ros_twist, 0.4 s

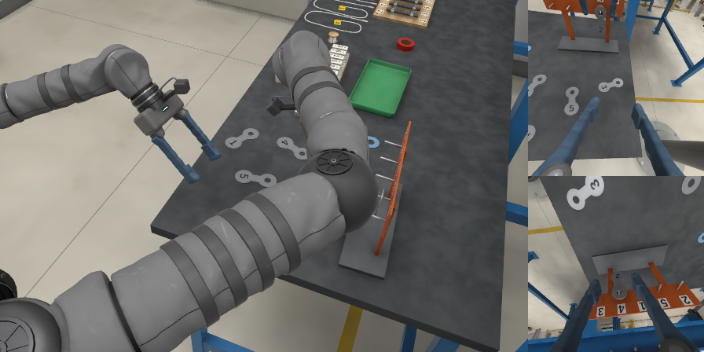R 664 -349 994, 7 -41 -91, 99 16 0, 60. L 580 -76 944, -1 -71 -71, -100 1 -1, 64. Camera -29 -503 1672, 63 29 -72, 46 -88 5

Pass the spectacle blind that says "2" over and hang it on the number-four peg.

finished: true
